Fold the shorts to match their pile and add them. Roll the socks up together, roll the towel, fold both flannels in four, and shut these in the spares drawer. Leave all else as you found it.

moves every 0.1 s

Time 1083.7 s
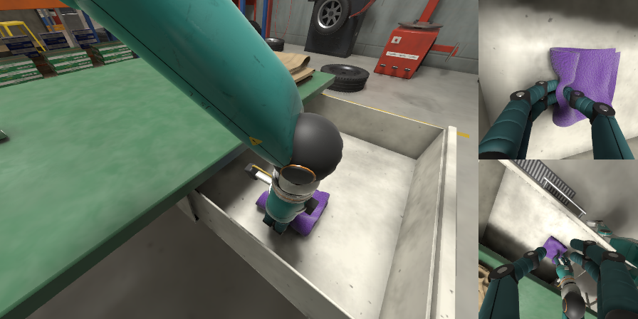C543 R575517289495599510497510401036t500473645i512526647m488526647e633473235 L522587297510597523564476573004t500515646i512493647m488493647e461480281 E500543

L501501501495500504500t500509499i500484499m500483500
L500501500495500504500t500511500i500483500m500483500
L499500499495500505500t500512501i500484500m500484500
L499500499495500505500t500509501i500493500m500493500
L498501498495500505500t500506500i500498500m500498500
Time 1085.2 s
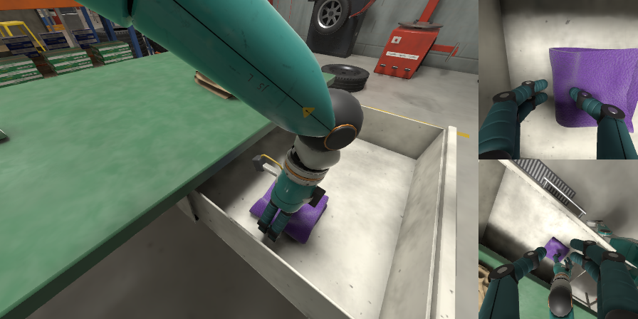C543 R575517289495599510497510401036t500473645i512526647m488526647e633473235 L519587293491600501566505575032t500525646i512476647m488476647e467484279 E500543

hold
hold
L500490501t500503500i500496500m500496500
L501479501t500514500i500488500m500488500
L502473502t500524499i500480500m500480500
L502472501t500527500i500474500m500474500
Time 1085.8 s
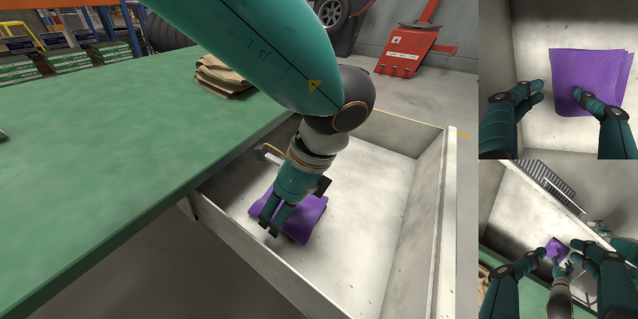C543 R575517289495599510497510401036t500473645i512526647m488526647e633473235 L520579294491600501566505575052t500536646i512467647m488466647e465479281 E500543

L502469501t500527500i500472500m500472500
L502468501t500517500i500478500m500479500e498474505
L502466500t500513499
L502465500m500495499
L502464501t500504500
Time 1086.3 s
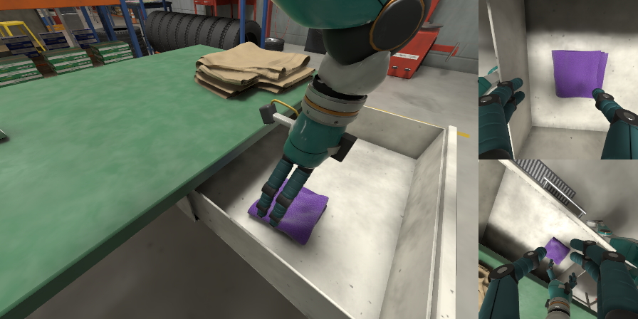C543 R575517289495599510497510401036t500473645i512526647m488526647e633473235 L521561294491600501566505575109t500564645i512437647m488438647e463464283 E500543

L500463501499501500500t500501500
L497461500499504499500t500499500
L493459500499507497500t500499500
L487459500499509496500
L483460499499509496500
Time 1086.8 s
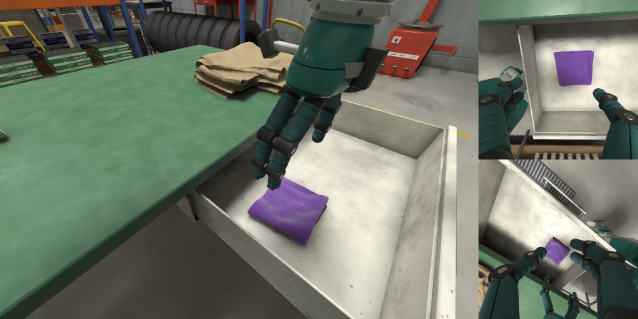C543 R575517289495599510497510401036t500473645i512526647m488526647e633473235 L518539294495600501573503568110t500564645i512437647m488437646e454450285 E500543

L481464499499509496500
L480472499499509496500
L479478499499511498500
L478483499499513500500
L477486499500514500500
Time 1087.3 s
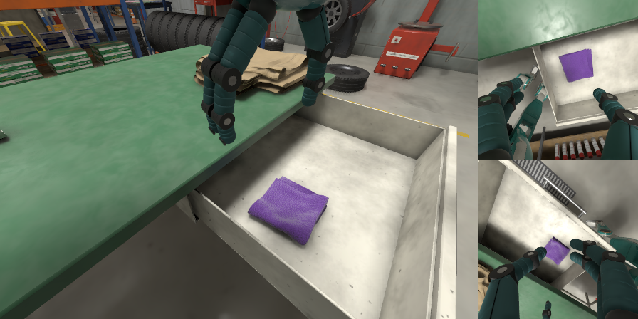C543 R575517289495599510497510401036t500473645i512526647m488526647e633473235 L507524293500600500586500552110t500564645i512437647m488437646e437440284 E500543

L475488499500514500500
L474489499500513500500
L472489499499513500500
L471491500499513501500e473492492
L471493500500512501500
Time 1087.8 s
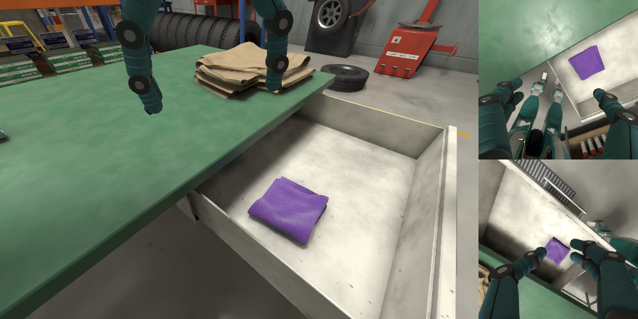C543 R575517289495599510497510401036t500473645i512526647m488526647e633473235 L492518293500600500596500528110t500564645i512437647m488437646e422436281 E500543

L471493499500511500500
L471494499500511500500
L470496500500511500500
L471498500500510501500
L473499499500509501500
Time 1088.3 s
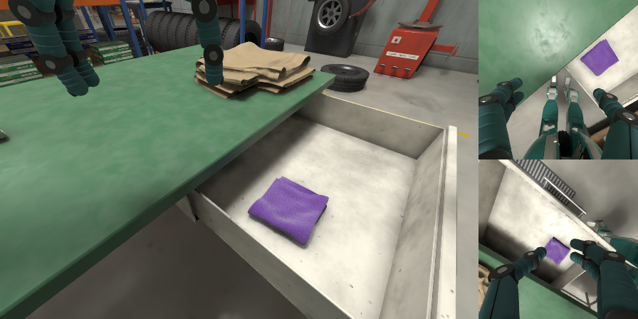C543 R575517289495599510497510401036t500473645i512526647m488526647e633472235 L475515292500600500600500507110t500564645i512437647m488437646e406435275 E500543

L476499499499508500500
L485499500499505500500
hold
hold
hold
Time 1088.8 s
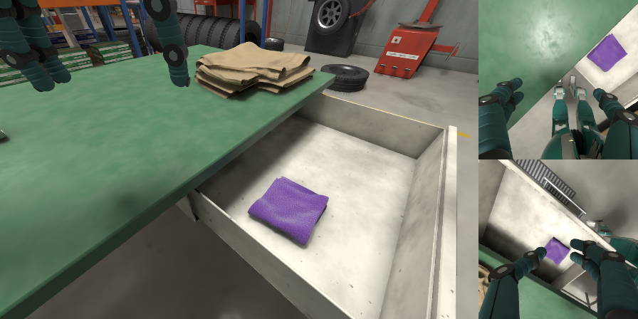C543 R575517289495599510497510401036t500473645i512526647m488526647e633472235 L469514292500600500600500499110t500564645i512437647m488437646e400436271 E500543

hold
hold
B500501502
B500504505
B499507508
B499510511
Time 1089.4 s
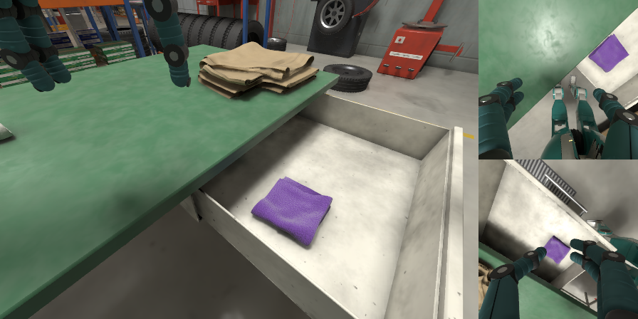C543 R575517289495599510497510401036t500473645i512526647m488526647e633473235 L469514292500600500600500499110t500564645i512437647m488437646e400436271 E500543

L499500499 B498513514
B498516517
B497519520
B497521523
B496523526
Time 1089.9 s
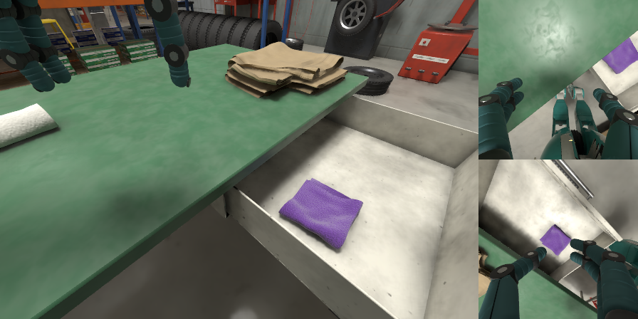C543 R575517289495599510497510401036t500473645i512526647m488526647e633473235 L469514292500600500600500499110t500564645i512437647m488437646e400436271 E500543

B496525528
B496528530
B495530532
B495531535
B495532537
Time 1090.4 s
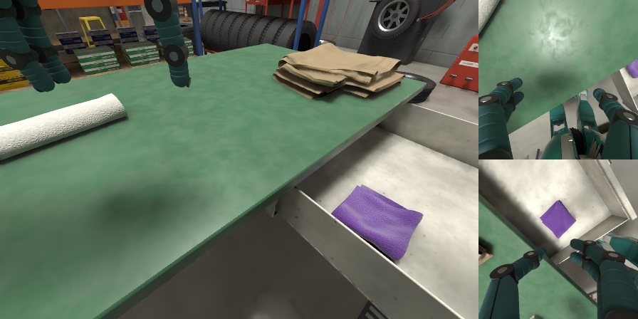C543 R575517289495599510497510401036t500473645i512526647m488526647e633473235 L469514292500600500600500499110t500564645i512437647m488437646e400436271 E500543

B494534538
B494536539
B494537540
B494537541
B494538542
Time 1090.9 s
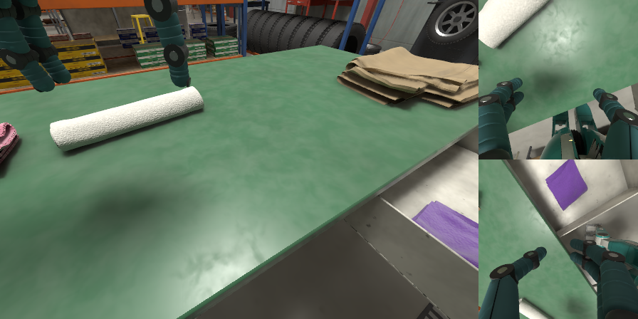C543 R575517289495599510497510401036t500473645i512526647m488526647e633473235 L469515292500600500600500499110t500564645i512437647m488437646e400436271 E500543

B493539543
B493539543
B494538542
B494538542
B494537542
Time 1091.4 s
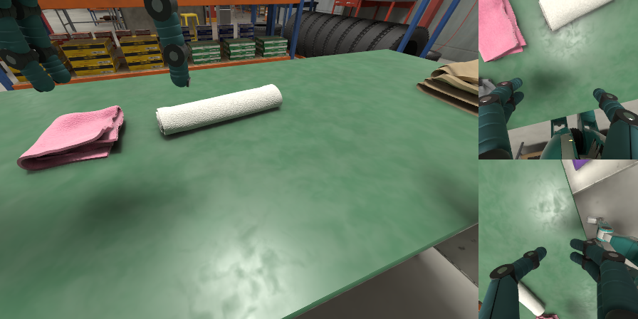C543 R575517289495599510497510401036t500473645i512526647m488526647e633473235 L469514292500600500600500499110t500564645i512437647m488437646e400436271 E500543

B494537541
B494536540
B494535538
B494534537
B495532535
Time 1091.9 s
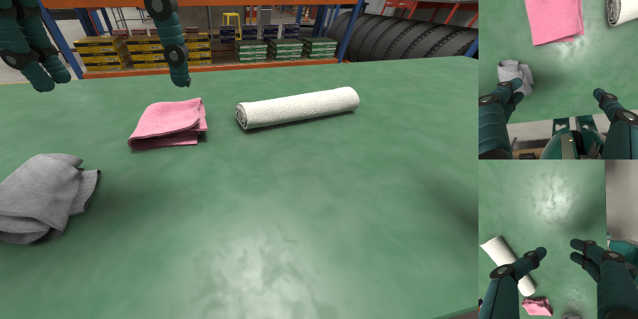C543 R575517289495599510497510401036t500473645i512526647m488526647e633473235 L469514292500600500600500499110t500564645i512437647m488437646e400436271 E500543

B495530533
B495528531
B496525529
B497523526
B497521523
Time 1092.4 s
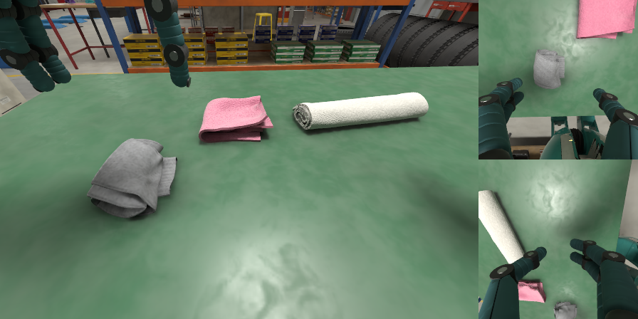C543 R575517289495599510497510401036t500473645i512526647m488526647e633473235 L469514292500600500600500499110t500564645i512437647m488437646e400436272 E500543

B497519521
B498517518
B498514515
B498511512
B499508509
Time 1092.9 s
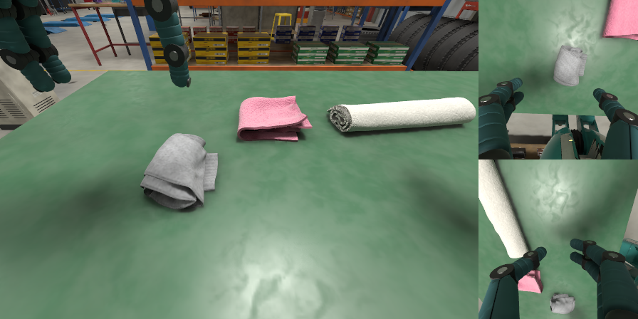C543 R575517289495599510497510401036t500473645i512526647m488526647e633473235 L469515292500600500600500499110t500564645i512437647m488437646e400436271 E500543

B500505505
hold
hold
hold
hold
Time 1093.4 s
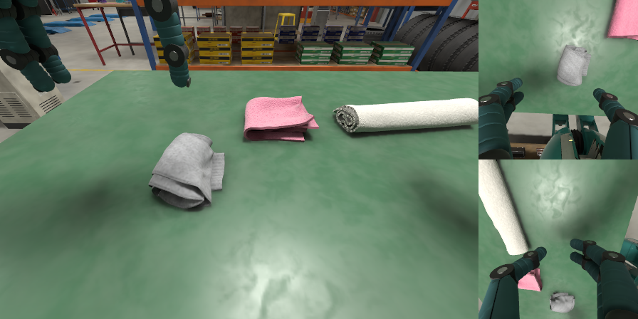C543 R575517289495599510497510401036t500473645i512526647m488526647e633473235 L469514292500600500600500499110t500564645i512437647m488437646e400436271 E500543

hold
R498500503500504500500t500496500i500503500m500503500 L501500501
R496500507500508500500 L503501501
R494500509500510500500i500503500m500503500 L504501501
R493500509500511499500 L504501501500501500500
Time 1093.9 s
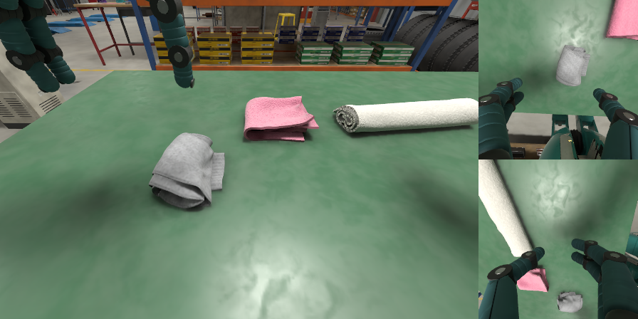C543 R574517292496599511487510401042t500470645i512529647m488529647e631474238 L470515292500600500600500499110t500564645i512437647m488437646e401436272 E500543

R492500509499511499500 L504502501
R492500509500512500500 L504503501
R491500510500512500500 L504504501
R490500511500513500500 L504504501500501501500
R489501512500513500500e489500517 L504505502
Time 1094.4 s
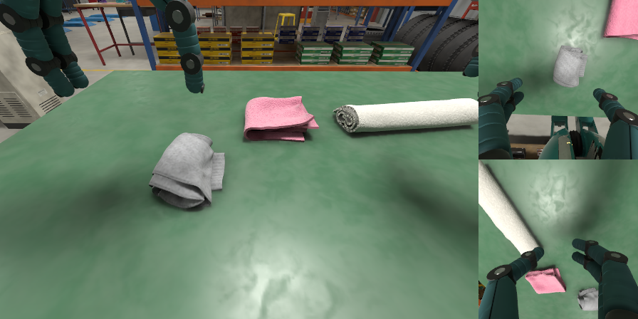C543 R569517297499599511464510407043t500469645i512529647m488529647e626478247 L472516293499600499600501498110t500564645i512437647m488437646e403437274 E500543

R488501512500514499500e489494517 L505506502
R486500512500514499500e488496518 L505507501
R486499512500514500500e487496517 L504506501
R485501512499515500500e487495518 L504509501500501500500
R485500513500515500500e485496518 L504508501
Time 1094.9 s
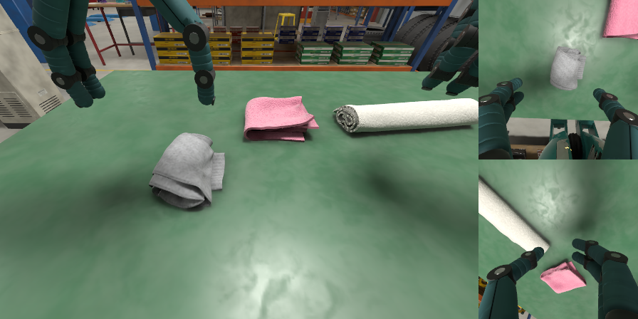C543 R562517304503599510440510421043t500469645i512529647m488529647e619475257 L475520294499600500600501497110t500564645i512437647m488437646e406439276 E500543

R484502513500515500500e484497518 L504510501
R483500513500515500500e483493518 L504510502
R482500513500515499500e482496517 L504511501500501501500
R482500513500515499500e480500517 L503511501
R482501513500515500500e481497516 L503512501
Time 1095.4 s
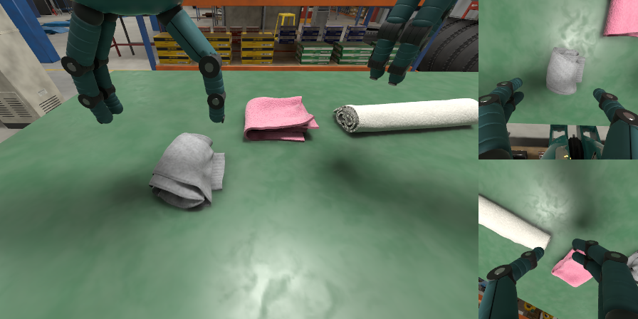C543 R552517312506599508419510442043t500469645i512529647m488529647e609473267 L477526295498600500600502496110t500564645i512437647m488437646e410442278 E500543

R481502513500515500500e481492515 L503513500500501500500
R481500514500515500500e480494515 L503511501
R482500513500514500500 L503511501
R482503512500514500500 L503513500
R481501513501514500500e479495512 L503512501
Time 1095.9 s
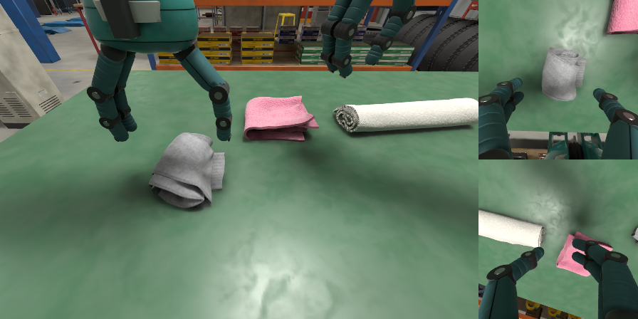C543 R542518319508599506406510467043t500469645i512529647m488529647e598472275 L478533295498600500600502495110t500564645i512437647m488437646e412446280 E500543

R481502512500512500500e479490511 L502514501
R481502512500512500500e478494511 L502516501
R480504512500512500500 L502518501500501500500
R480505512501511500500 L501518501
R480504511501510500500 L501517500
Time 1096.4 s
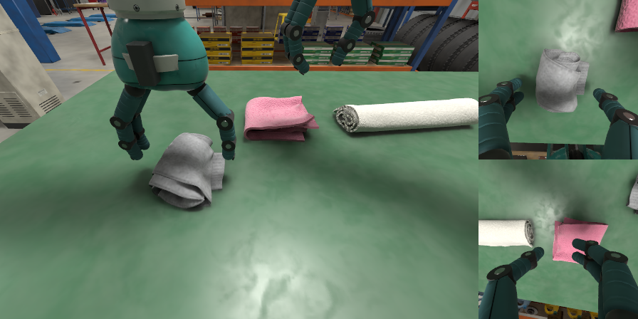C543 R531520326509599504401510489043t500469645i512529647m488529647e585470281 L479542295498600500600502494110t500564645i512437647m488437646e414452282 E500543

R481504509500510500500 L502518500
R482504509500509500500 L502517500
R484504509501508500500 L501515500
R490503505 L500509500
R497500501500501500500
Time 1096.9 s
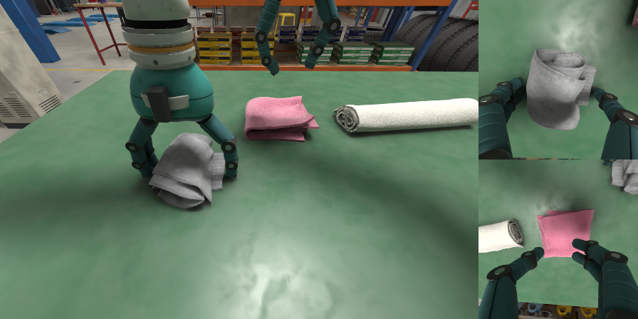C543 R523522330510599502401510505043t500469645i512529647m488529647e575471284 L480550295498600500600502494110t500564645i512437647m488437646e416457283 E500543

L500500500
R500500500
Lt500496500i500503499m500505500
Lt500488500i500511499m500513500
L499500500
Lt500491500i500512500m500513500
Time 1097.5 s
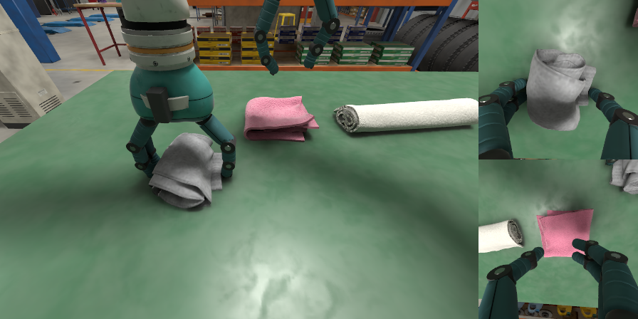C543 R523522331510599502401510504043t500469645i512529647m488529647e575470284 L480550296498600500600502494092t500555645i512445646m488447646e416457283 E500543

Lt500495500i500513500m500513500
Lt500496500i500513500m500512500
Lt500495500i500513500m500512500
Lt500492500i500512500m500512500
Lt500491500i500512500m500512500
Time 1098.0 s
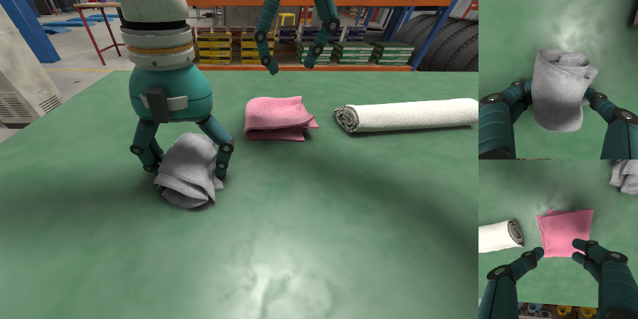C543 R523522331510599502401510504043t500469645i512529647m488529647e575470284 L480550296498600500600502494067t500548645i512463646m488463646e416457283 E500543

Lt500490500i500512500m500512500
Lt500489500i500512500m500512500
Lt500488500i500512500m500512500
Lt500488500i500510500m500506500
Lt500488500i500505500m500505500
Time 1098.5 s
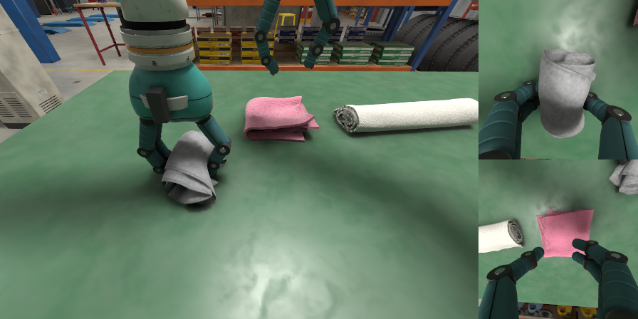C543 R523522331510599502401510504043t500469645i512529647m488529647e575470284 L480550296498600500600502494036t500533646i512479647m488479647e416457283 E500543

Lt500488500i500504500m500504500
Lt500496500i500501500m500502500
Lt500491497i500510497m500509497
Lt500483493i500517494m500517494
Lt500477491i500521493m500520493
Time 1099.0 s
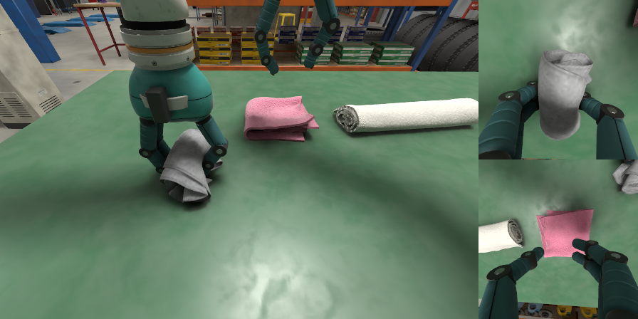C543 R523522331510599502401510504043t500469645i512529647m488529647e575470284 L480550296498600500600502494018t500521644i512486645m488486645e416457283 E500543

Lt500482493i500515495
Lt500486495m500511496
L499500500t500489496i500509497m500510497
Lt500491497i500507498m500508498
L499500500t500492498i500506499m500507499
L499501500t500493498i500505498m500506498
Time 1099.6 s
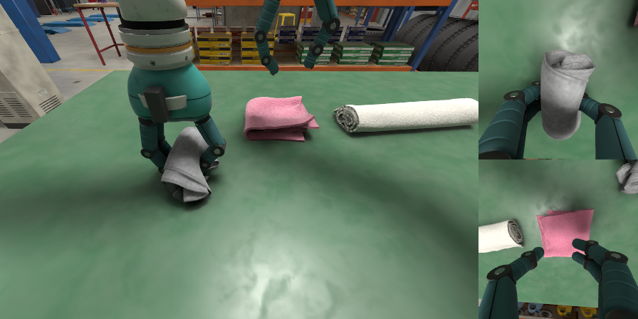C543 R523522331510599502401510504043t500469645i512529647m488529647e575470284 L479550296498600500600502494013t500519644i512490645m488489646e416457283 E500543

L499501500t500494499i500504499m500505499
L498500500t500496499i500503499m500504499
Lt500497500i500502500m500502500
L499500500t500498499i500501500
L499500500t500498500m500501500
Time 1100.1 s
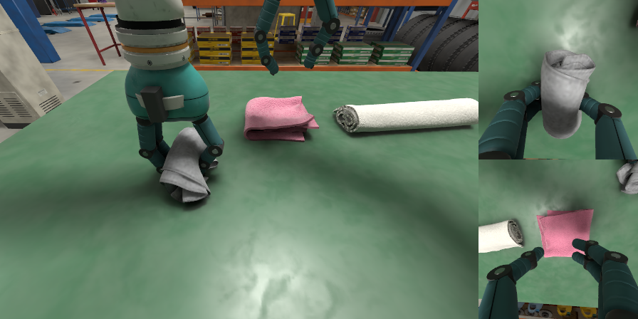C543 R523522331510599502401510504043t500469645i512529647m488529647e575470284 L479550296498600500600502494016t500521645i512489646m488488646e415457283 E500543

Lt500498500i500501500
L499499500t500499500
hold
L499499500i500501500
Lm500501500
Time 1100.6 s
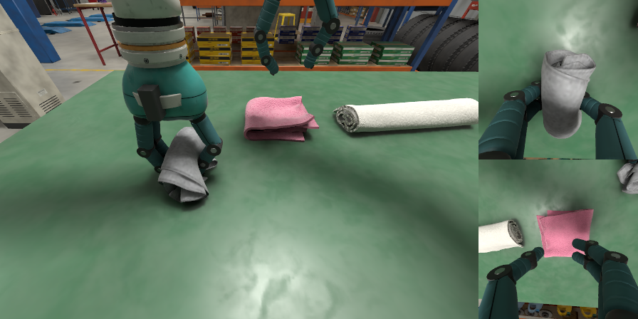C543 R523522331510599502401510504043t500469645i512529647m488529647e575470284 L478549296498600500600502494017t500523646i512488647m488488647e415457283 E500543

hold
hold
L500499501
Li500501500
L500499500
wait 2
L500499500
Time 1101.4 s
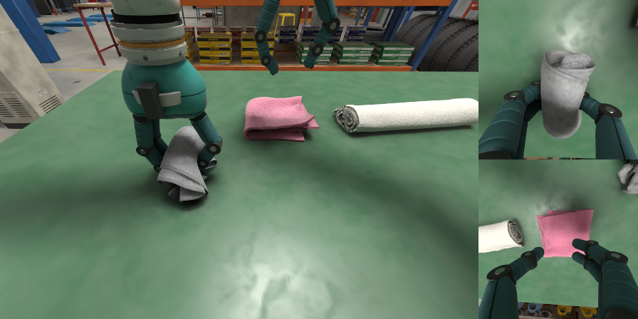C543 R523522331510599502401510504043t500469645i512529647m488529647e575470284 L478549296498600500600502494018t500522646i512487647m488487647e414457283 E500543

hold
hold
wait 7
R496503501 L500494500t500495499i500504499m500504499
R491507501 L500487500t500492497i500507497m500506497
R488509501 L499484500t500487496i500510496m500510496
